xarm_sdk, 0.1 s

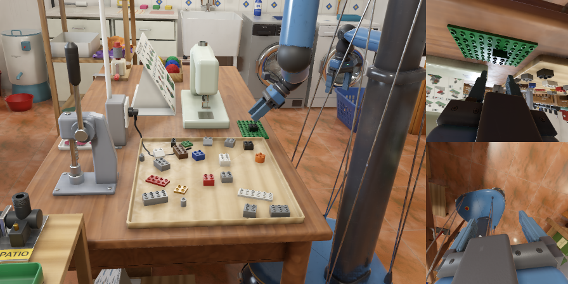R 253 -222 881, 0 0 -100, 0 -100 0, 94. L 279 196 832, 31 60 -74, -89 46 0, 43. Base. Camera -752 1068 1353, 75 -50 -43, -54 -84 4
right.set_servo_cartesian([253.3, -222.0, 881.4, 180.0, 0.0, 0.0])
right.set_gripper_position(850)
left.set_servo_cartesian([279.1, 195.8, 831.9, -180.0, 42.5, -117.3])
left.set_gripper_position(393)
base.move(0.0, 0.0, 0.0)

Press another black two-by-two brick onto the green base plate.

right.set_servo_cartesian([252.9, -222.1, 881.4, 180.0, 0.0, 0.0])
left.set_servo_cartesian([279.4, 195.9, 831.6, -179.9, 42.4, -117.2])
base.move(-13.4, -8.1, 2.9)
